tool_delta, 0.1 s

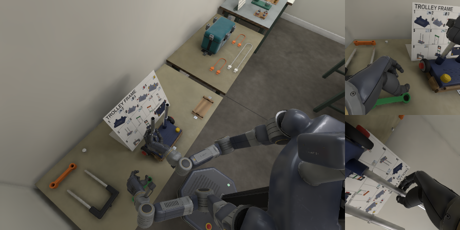R -22 794 348, -19 4 98, -98 -1 -19, 17, tips 15 30 125, 24 63 126, 6 63 125, -10 43 57, -22 42 52. L -69 923 155, 27 77 58, 90 0 -43, 24, tips 15 -20 124, 15 -74 125, 6 -44 74, -10 -40 66, -22 -39 60. Base. Camera 1016, 9 87 49, 99 -10 0

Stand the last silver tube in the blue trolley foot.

R502500500500500500485t500510497i499496498m500495498r500499500l500500499 L500500500500500500499t500500500i500500500m500500500r500500500l500500500 B500500500
